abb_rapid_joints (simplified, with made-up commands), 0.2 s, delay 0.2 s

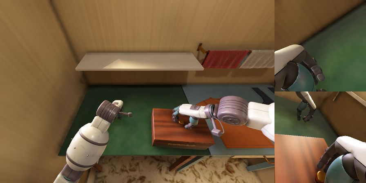R joints 90 83 -94 136 58 -38 18, 479 -252 135, 1 1 -100, 71 70 2, 46, tips 21 24 154, 29 90 155, 6 90 154. L joints 27 18 -24 126 0 -90 32, 580 117 50, 1 1 -100, -100 -5 -1, 20, tips 21 -38 153, 30 -78 154, 6 -79 154. Torso joints 494. Base. Head 0 46. Camera 187 0 682, 70 0 -72, 0 -100 0
T_ROB_R: MoveAbsJ [89.6,82.7,-93.7,135.7,58.3,-37.9,17.8], v10, fine, tool0;
T_ROB_R: g_MoveTo 46.0;
T_ROB_R: Set_thumb [21.5,24.0,153.6];
T_ROB_R: Set_index [29.4,90.5,154.9];
T_ROB_R: Set_middle [5.8,90.4,154.3];
T_ROB_L: MoveAbsJ [26.7,18.4,-23.9,125.8,0.0,-90.4,31.8], v10, fine, tool0;
T_ROB_L: g_MoveTo 20.5;
T_ROB_L: Set_thumb [21.2,-37.6,153.2];
T_ROB_L: Set_index [30.0,-78.4,154.3];
T_ROB_L: Set_middle [5.8,-78.6,154.4];
Set_torso [494.1];
Set_base [0.0,0.0,0.0];
Set_head [-0.1,45.7];

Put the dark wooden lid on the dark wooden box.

T_ROB_R: MoveAbsJ [91.6,84.0,-91.2,137.4,63.0,-40.5,16.1], v150, fine, tool0;
T_ROB_R: g_MoveTo 69.8;
T_ROB_R: Set_thumb [21.4,11.2,153.1];
T_ROB_R: Set_index [29.4,104.2,154.5];
T_ROB_R: Set_middle [5.8,104.1,154.3];
T_ROB_L: MoveAbsJ [27.3,18.2,-23.7,126.4,0.2,-91.5,31.6], v30, fine, tool0;
T_ROB_L: g_MoveTo 53.1;
T_ROB_L: Set_thumb [21.2,-19.4,153.2];
T_ROB_L: Set_index [30.0,-95.8,154.3];
T_ROB_L: Set_middle [5.8,-96.0,154.4];
